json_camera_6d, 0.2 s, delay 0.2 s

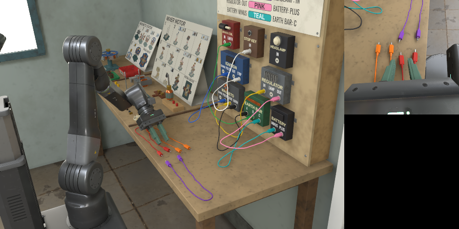R -40 103 1446, 49 85 -22, -78 31 -55, 29. Base. Camera 1541, -6 -91 -42
{"arm": {"position": [-0.040, 0.103, 1.446], "rotation": [0.400, -0.435, -0.807, -0.777, 0.305, -0.550], "gripper": 0.029}, "base": [0.000, 0.000, 0.000]}

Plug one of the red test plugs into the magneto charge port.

{"arm": {"position": [-0.030, 0.126, 1.445], "rotation": [0.421, -0.444, -0.791, -0.753, 0.315, -0.578], "gripper": 0.029}, "base": [0.000, 0.000, 0.000]}
